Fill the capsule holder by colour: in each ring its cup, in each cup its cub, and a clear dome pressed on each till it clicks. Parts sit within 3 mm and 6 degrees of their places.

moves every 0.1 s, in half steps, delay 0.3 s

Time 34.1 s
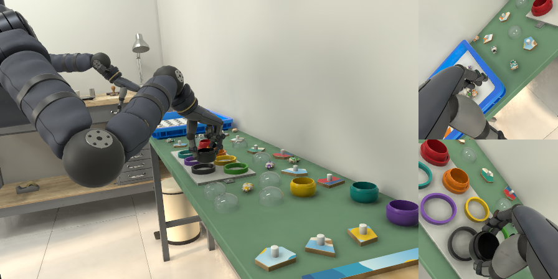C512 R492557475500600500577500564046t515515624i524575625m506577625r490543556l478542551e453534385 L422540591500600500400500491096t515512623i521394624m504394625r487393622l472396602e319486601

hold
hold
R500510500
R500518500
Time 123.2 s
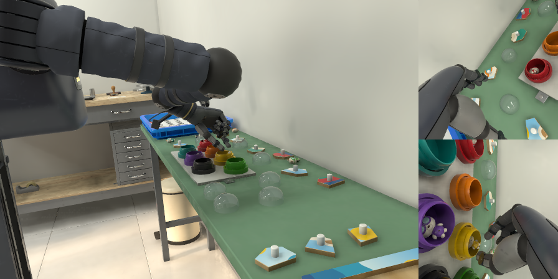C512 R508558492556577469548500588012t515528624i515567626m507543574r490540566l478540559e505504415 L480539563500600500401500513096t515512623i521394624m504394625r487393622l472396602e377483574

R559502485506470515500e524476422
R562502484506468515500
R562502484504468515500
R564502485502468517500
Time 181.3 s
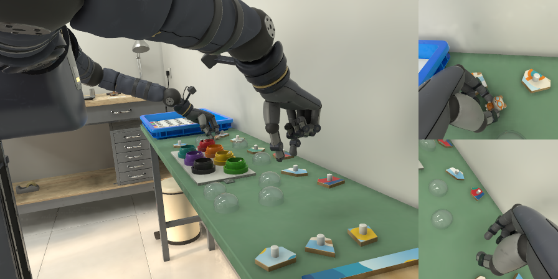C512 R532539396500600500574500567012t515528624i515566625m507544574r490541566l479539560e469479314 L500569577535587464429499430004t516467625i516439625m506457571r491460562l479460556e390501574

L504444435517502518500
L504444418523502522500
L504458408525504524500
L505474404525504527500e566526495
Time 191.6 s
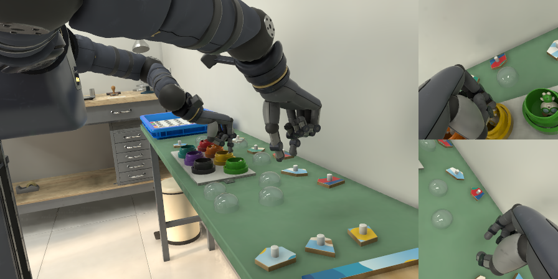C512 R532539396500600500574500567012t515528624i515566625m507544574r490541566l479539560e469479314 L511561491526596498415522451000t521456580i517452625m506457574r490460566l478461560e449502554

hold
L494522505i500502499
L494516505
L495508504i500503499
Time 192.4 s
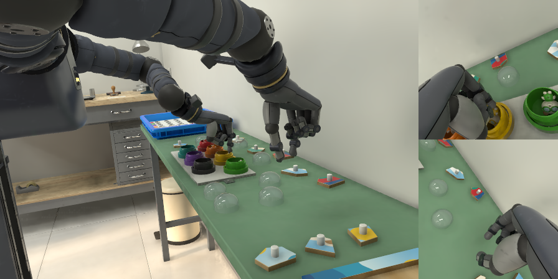C512 R532539396500600500574500567012t515528624i515566625m507544574r490541566l479539560e469479314 L510561491525597498415521451000t521456580i517451625m506457574r490460566l478461560e449502555

hold
hold
L504506501
L507512500i500498501e505498496
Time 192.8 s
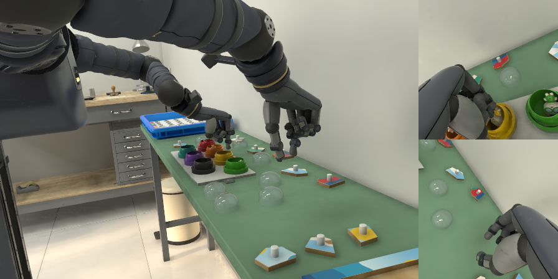C512 R532539396500600500574500567012t515528624i515566625m507544574r490541566l479539560e469479314 L509558492525597498415521451000t521456580i518454624m506457574r490460566l478461560e449501555

L506514499
L503512500
L500512500
L499508502
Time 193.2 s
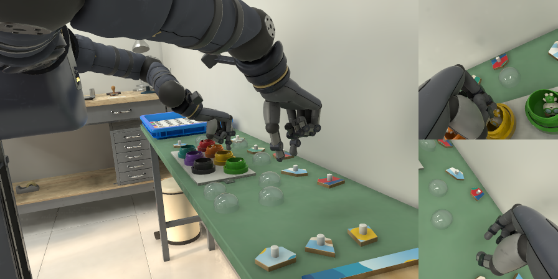C512 R532539396500600500574500567012t515528624i515566625m507544574r490541566l479539560e469479314 L510560492525597498415521451000t521456580i518454624m506457574r490460566l478461560e450501554

L496512502i499499500
L496514502
L495516504
L495516504i499498501
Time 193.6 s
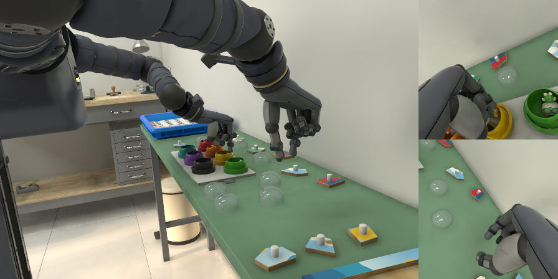C512 R532539396500600500574500567012t515528624i515566625m507544574r490541566l479539560e469479314 L511561492525597498415521451000t521456580i518453624m506457574r490460566l478461560e449502554

L493520502i499499501
L493522502500500503500i499498501
L495524504
L494524505
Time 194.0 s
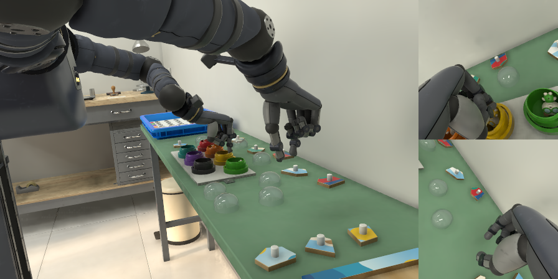C512 R532539396500600500574500567012t515528624i515566625m507544574r490541566l479539560e469479314 L511561491526596498415522451000t521456580i517453624m506457574r490460566l478461560e449502555

hold
L494524505
L494518505i500501500
L494510505
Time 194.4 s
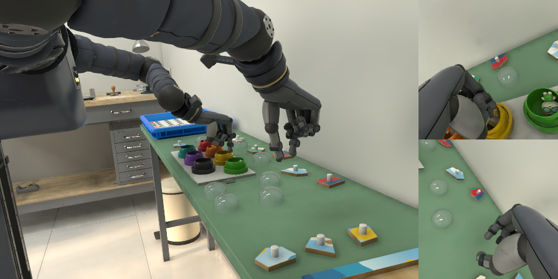C512 R532539395500600500574500567012t515528624i515566625m507544574r490541566l479539560e469479314 L510561491527596498416523452000t521456580i517451625m506457574r490460566l478461560e449502555

L496496505
L498484503
L500482500
hold
hold
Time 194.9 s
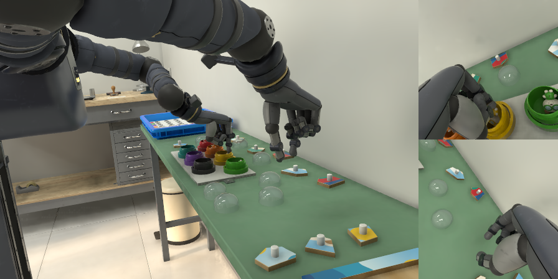C512 R532539396500600500574500567012t515528624i515566625m507544574r490541566l479539560e469479314 L509560492525597498415521451000t521456580i517453624m506457574r490460566l478461560e449501555

hold
L502504497
L505508494
L502510494
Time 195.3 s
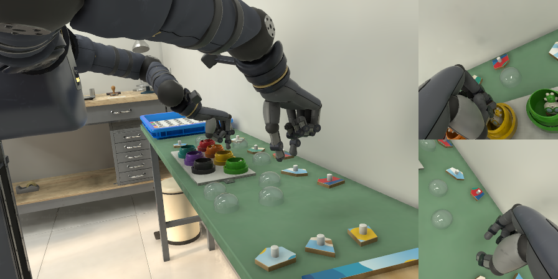C512 R532539396500600500574500567012t515528624i515566625m507544574r490541566l479539560e469479314 L509558492525597498415521451000t521456580i517453624m506457574r490460566l478461560e449501555

L500512497e504498498
L500512500e504496498
L500508503e500500500
L496508502e497506500
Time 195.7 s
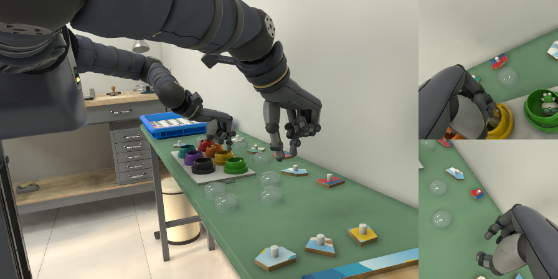C512 R532539396500600500574500567012t515528624i515566625m507544574r490541566l479539560e469479314 L510560491525597498415521451000t521456580i517453624m506457574r490460566l478461560e450502554

L495510504
L495512504
L495516504
L495518504i500498501
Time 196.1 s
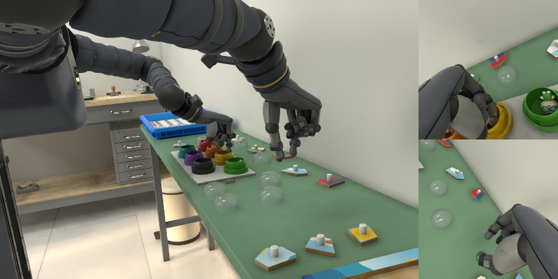C512 R532539396500600500574500567012t515528624i515566625m507544574r490541566l479539560e469479314 L510561491526597498415522451000t521456580i517453624m506457574r490460566l478461560e450502554

L495520504
L495522504
L495524504
Li499499500
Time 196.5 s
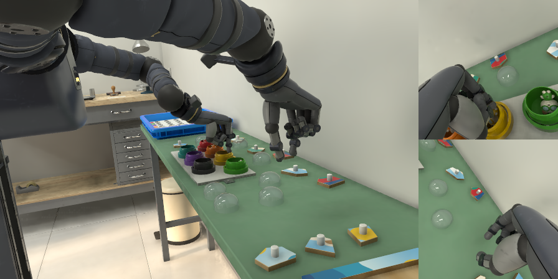C512 R532539396500600500574500567012t515528624i515566625m507544574r490541566l479539560e469479314 L510561491527596498416522451000t521456580i517452625m506457574r490460566l478461560e449502554

L495522504
L494516505i499500500
L495508506
L496494505
L500474500i500501500
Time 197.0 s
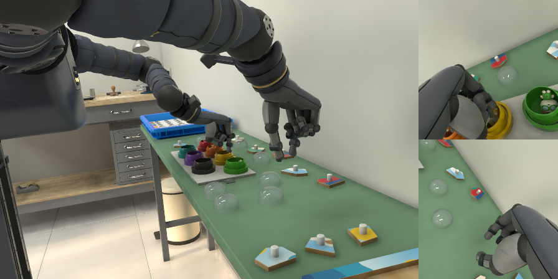C512 R532539395500600500574500567012t515528624i515566625m507544574r490541566l479539560e469479314 L509561491527596498416523451000t521456580i517451625m506457574r490460566l478461560e449502555

L498478499
hold
hold
L502500501
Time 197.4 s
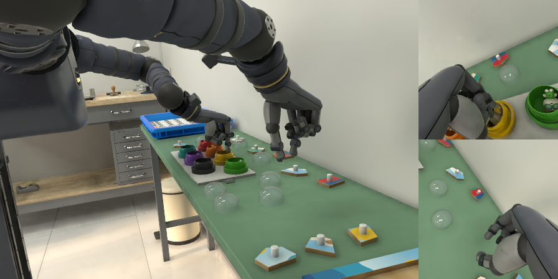C512 R532539396500600500574500567012t515528624i515566625m507544574r490541566l479539560e469479314 L509559492525597498415521451000t521456580i517452625m506457574r490460566l478461560e449501555

hold
hold
L500506497
L500514497
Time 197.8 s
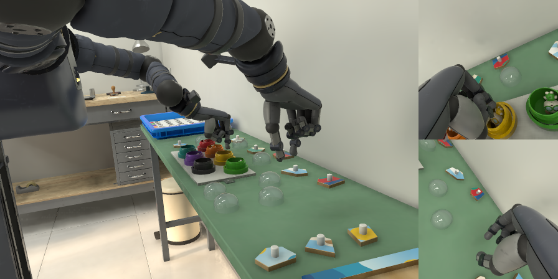C512 R532539396500600500574500567012t515528624i515566625m507544574r490541566l479539560e469479314 L509558492525597498415521451000t521456580i517452625m506457574r490460566l478461560e449501555

L501518498
L500514500
L500510500e504500495
L500508500
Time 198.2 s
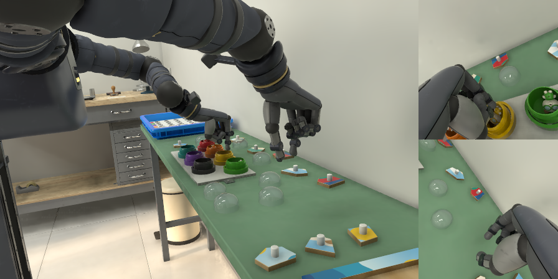C512 R532539396500600500574500567012t515528624i515566625m507544574r490541566l479539560e469479314 L509560491525597498415521451000t521456580i517452625m506457574r490460566l478461560e449502555

L500506500
hold
L499504502
L497504500
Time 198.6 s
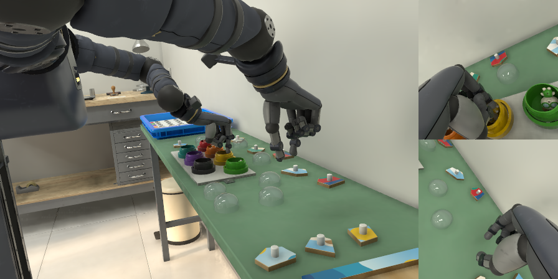C512 R532539396500600500574500567012t515528624i515566625m507544574r490541566l479539560e469479314 L509562491525597498415521451000t521456580i517452625m506457574r490460566l478461560e449502554

L497504500
L499504502
L499504502
hold
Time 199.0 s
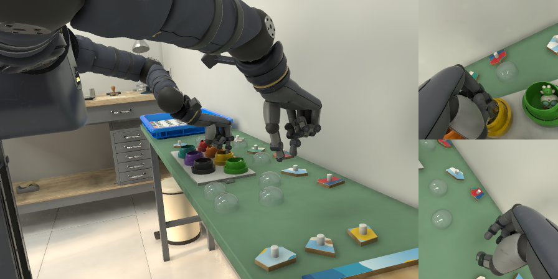C512 R532539396500600500574500567012t515528624i515566625m507544574r490541566l479539560e469479314 L509563491525597498415521451000t521456580i517452625m506457574r490460566l478461560e449503554

hold
L500498500
L500492500
L500484500
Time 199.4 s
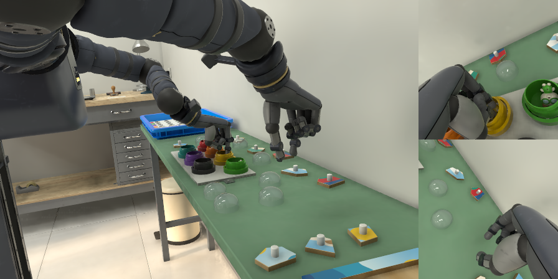C512 R532539396500600500574500567012t515528624i515566625m507544574r490541566l479539560e469479314 L508564492525597498415521451000t521456580i517452625m506457574r490460566l478461560e449503555

L500474500
L500472500
L500480500
hold
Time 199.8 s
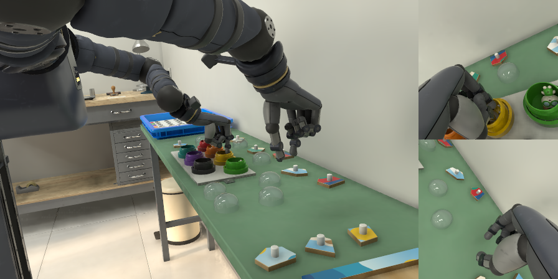C512 R532539396500600500574500567012t515528624i515566625m507544574r490541566l479539560e469479314 L509560492525597498415521451000t521456580i517452625m506457574r490460566l478461560e449502555

hold
hold
L499514502
L498526503e500506497
L499526502
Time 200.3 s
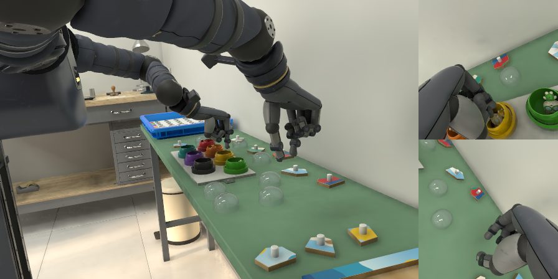C512 R532539396500600500574500567012t515528624i515566625m507544574r490541566l479539560e469479314 L509558492525597498415521451000t521456580i517452625m506457574r490460566l478461560e449501555

L500518500
L500514500
L500510500
L497504500
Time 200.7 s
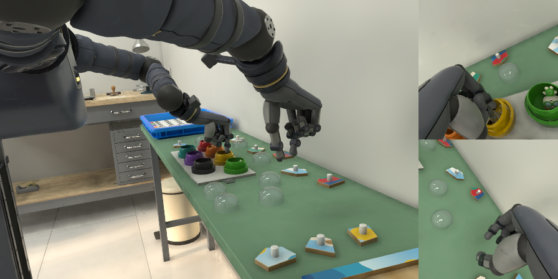C512 R532539396500600500574500567012t515528624i515566625m507544574r490541566l479539560e469479314 L508562492525597498415521451000t521456580i517452625m506457574r490460566l478461560e448502555

L496500502
L496500502
L496500502
hold
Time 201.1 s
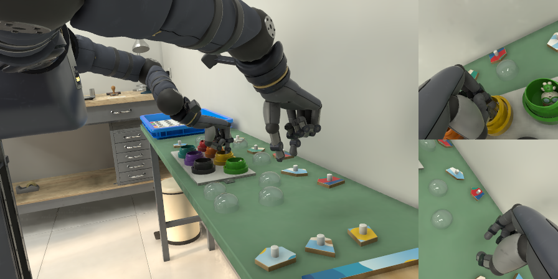C512 R532539396500600500574500567012t515528624i515566625m507544574r490541566l479539560e469479314 L508564492525597498415521451000t521456580i517452625m506457574r490460566l478461560e448503555

L499498502
L500494500
L501488498
L501476498
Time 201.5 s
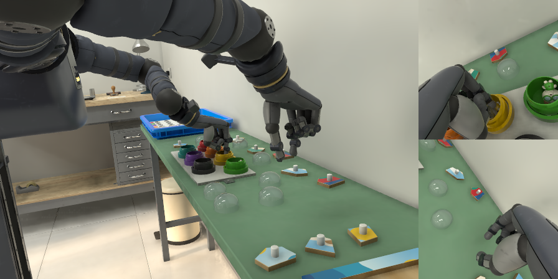C512 R532539396500600500574500567012t515528624i515566625m507544574r490541566l479539560e469479314 L508564492525597498415521451000t521456580i517452625m506457574r490460566l478461560e448503555

L500468500
L499476502
hold
hold
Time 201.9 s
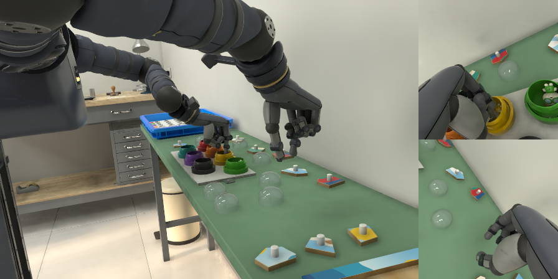C512 R532539396500600500574500567012t515528624i515566625m507544574r490541566l479539560e469479314 L508560492525597498415521451000t521456580i517452625m506457574r490460566l478461560e448501556

hold
L497498500500504500500
L494496501500510500500
L488496503500520500500e479482522
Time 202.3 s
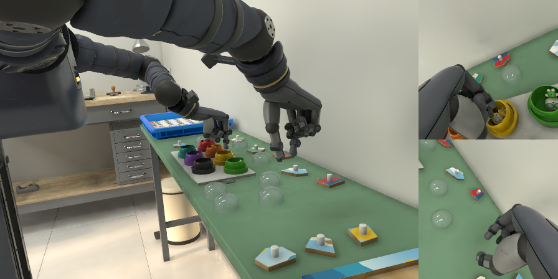C512 R532539396500600500574500567012t515528624i515566625m507544574r490541566l479539560e469479314 L508558492525597498415521451000t521456580i517452625m506457574r490460566l478461560e448501556

L481498506500528500500e466476532
L475500506500534500500
L472500507500538500500
L472500507500540500500
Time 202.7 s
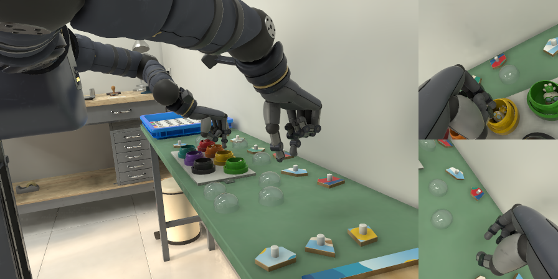C512 R532539396500600500574500567012t515528624i515566625m507544574r490541566l479539560e469479314 L505558493524597495409521463000t521456580i517452625m506457574r490460566l478461560e443498560

L475500506500540500500
L475500506499540502500
L475500506499538502500e448474526
L474500505500538500500e453472522
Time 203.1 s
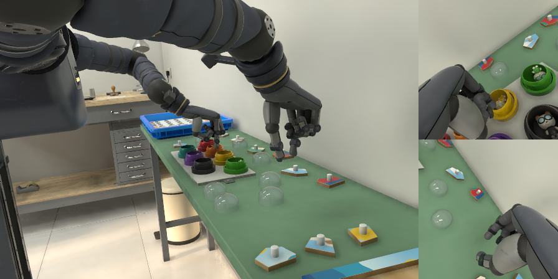C512 R532539396500600500574500567012t515528624i515566625m507544574r490541566l479539560e469479314 L499558494522597489403521491000t521456580i517452625m506457574r490460566l478461560e432494568

L474500505498540499500e458472516
L475500506497540500500
L475500506499538502500
L476500505500538500500
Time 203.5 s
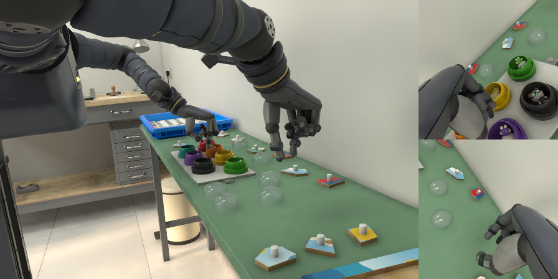C512 R532539396500600500574500567012t515528624i515566625m507544574r490541566l479539560e469479314 L494558495518597483404521519000t521456580i517452625m506457574r490460566l478461560e421488572

L475500503500538500500
L478502503500538500500
L479500504500536500500
L485500504499526502500
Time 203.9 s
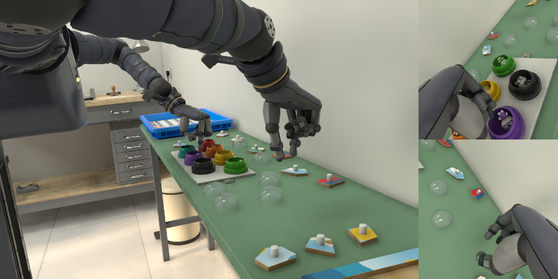C512 R532539396500600500574500567012t515528624i515566625m507544574r490541566l479539560e469479314 L488558496512597478413521546000t521456580i517452625m506457574r490460566l478461560e417480574

L490500503499516502500
L494500501502508501500
hold
hold
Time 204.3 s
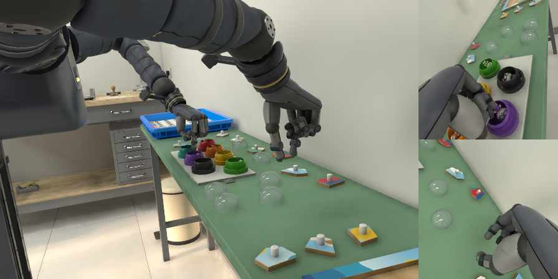C512 R532539396500600500574500567012t515528624i515566625m507544574r490541566l479539560e469479314 L485558497507597476424521562000t521456580i517452625m506457574r490460566l478461560e421469572

hold
L507504498
L512508497
L510512497
L503512500
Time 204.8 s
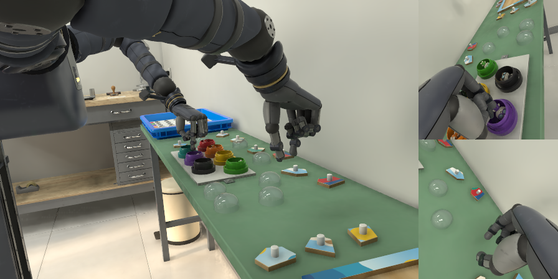C512 R532539396500600500574500567012t515528624i515566625m507544574r490541566l479539560e469479314 L484558497507597477425520563000t521456580i517452625m506457574r490460566l478461560e423468571

L502510501498502499500
L499508502
L499506502500500500500
L500504503
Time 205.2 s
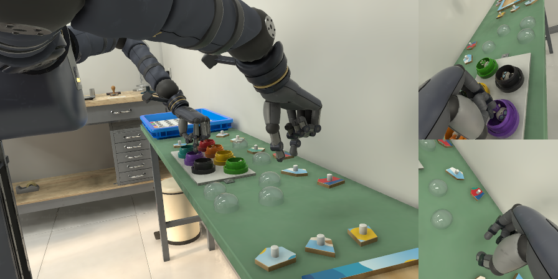C512 R532539396500600500574500567012t515528624i515566625m507544574r490541566l479539560e469479314 L486560496506597476425520563000t521456580i517452625m506457574r490460566l478461560e424470571

L500504503
L500506503
L502508504
L502508504
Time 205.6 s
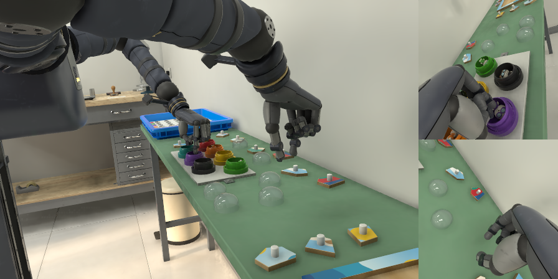C512 R532539396500600500574500567012t515528624i515566625m507544574r490541566l479539560e469479314 L486562497507597476425521563000t521456580i517452625m506457574r490460566l478461560e424471571

L500510503i500499500
L500512503
L500506503i499497501
L499500502i499496502
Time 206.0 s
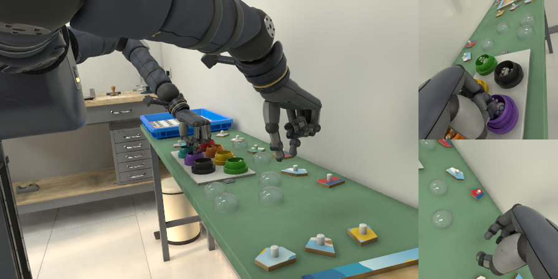C512 R532539396500600500574500567012t515528624i515566625m507544574r490541566l479539560e469479314 L486563497507597476425521563000t521456580i518455624m506457574r490460566l478461560e424472571

L499492502i499496502
L502486501502500501500
L503482502505500504500i500499500
L506482505509498504500e509472492
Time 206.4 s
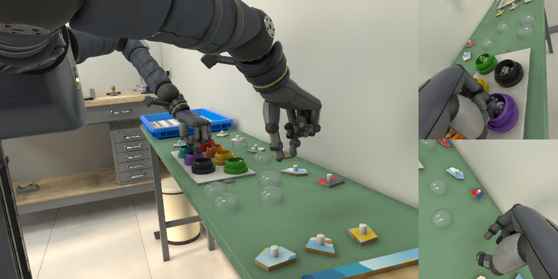C512 R532539396500600500574500567012t515528624i515566625m507544574r490541566l479539560e469479314 L486563498507597476425521563000t521456580i517454624m506457574r490460566l478461560e424471571

L507484508511498506500i500501500e500484497
L506482509513500510500i500502500e506476492
L508480513517500510500i500501500e516462485
L510482513519500512500e515466486
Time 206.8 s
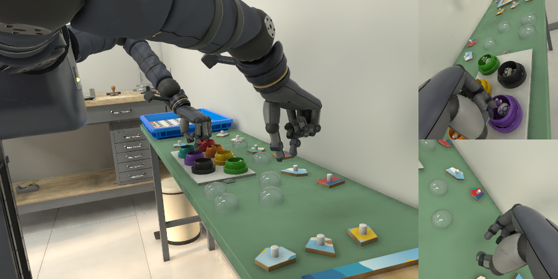C512 R532539396500600500574500567012t515528624i515566625m507544574r490541566l479539560e469479314 L487559499505598481424516563000t521456580i517452624m506457574r490460566l478461560e425466570

L508484509516500509500e510480490
L504490505508500506500e504490495
hold
hold
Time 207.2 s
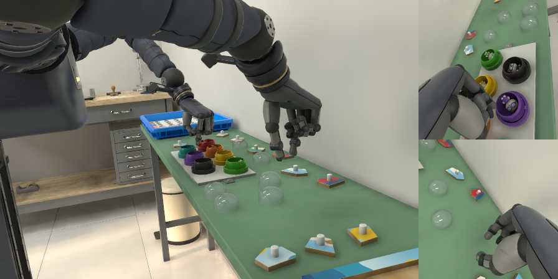C512 R532539396500600500574500567012t515528624i515566625m507544574r490541566l479539560e469479314 L489556502497600492424503564000t521456580i517453624m506457574r490460566l478461560e428460567

hold
L501506488492500494500e492526511
L501512478483502490500e480554523
L499518474476502485500e473570525
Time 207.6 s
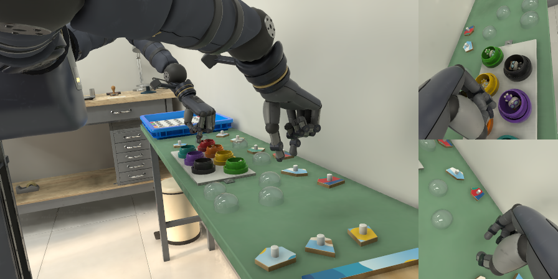C512 R532539396500600500574500567012t515528624i515566625m507544574r490541566l479539560e469479314 L489555502495600494423500564000t521456580i517453624m506457574r490460566l478461560e428459567

L499520474475500483500e474570521
L499520482483500490500e482552514
L499518492e494534505
L500514497498500499500
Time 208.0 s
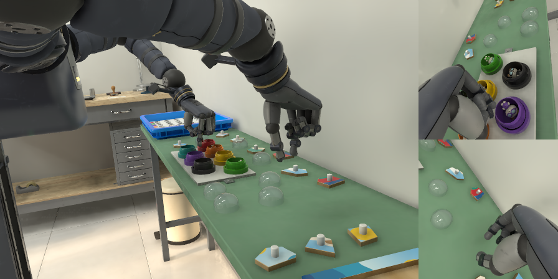C512 R532539396500600500574500567012t515528624i515566625m507544574r490541566l479539560e469479314 L489558497503598482425515564000t521456580i517453624m506457574r490460566l478461560e424472571

L500510500
L499508502
L495510504i500499500e489518504
L494512505e486522505
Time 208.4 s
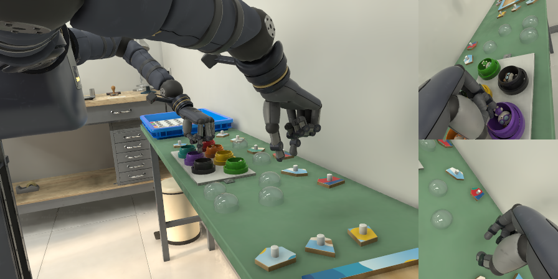C512 R532539396500600500574500567012t515528624i515566625m507544574r490541566l479539560e469479314 L489561495507597476425521563000t521456580i517453624m506457574r490460566l478461560e423477572

L494516505i500498501e489520504
L495518504i500499500e496516502
L495520504e498514503
L492522504i499497501e494518501
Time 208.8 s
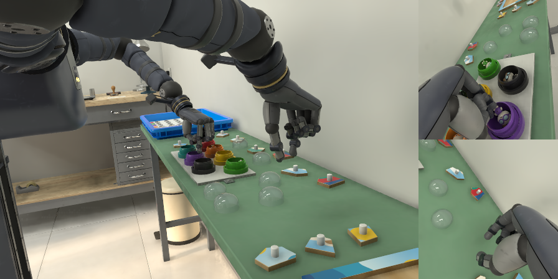C512 R532539396500600500574500567012t515528624i515566625m507544574r490541566l479539560e469479314 L489561495508597476425522563000t521456580i517453624m506457574r490460566l478461560e421480573

Le493516502
Li499497501
L494522505i499500500e498518499
L495516504i500501500e494518501
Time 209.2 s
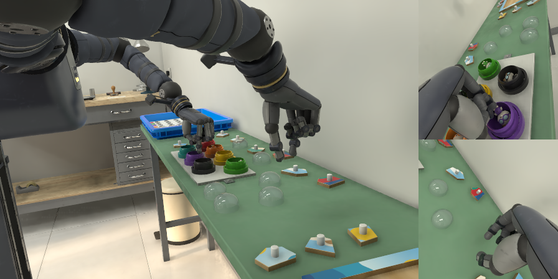C512 R532539396500600500574500567012t515528624i515566625m507544574r490541566l479539560e469479314 L489561495508597476426522563000t521456580i517451625m506457574r490460566l478461560e419482573

L495508504i500502499e490512503
L496496502e492508501
L499486502i500502499
L500484500i500503499
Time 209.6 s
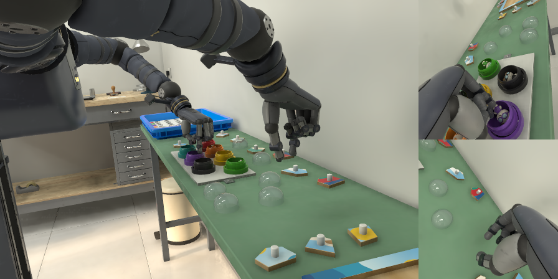C512 R532539396500600500574500567012t515528624i515566625m507544574r490541566l479539560e469479314 L488561496508597476425522563000t521456580i517450625m506457574r490460566l478461560e417484574

hold
hold
Li500500501
hold
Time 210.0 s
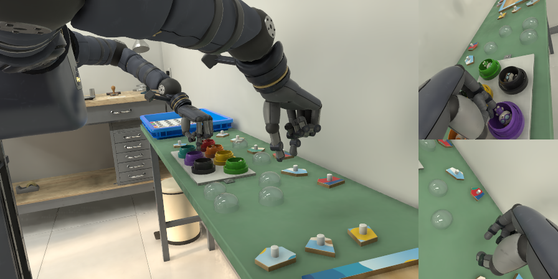C512 R532539396500600500574500567012t515528624i515566625m507544574r490541566l479539560e469479314 L488558496507597476425520563000t521456580i517453624m506457574r490460566l478461560e416484574

L501502498i500499500
L504506495
L504510495
L503512500
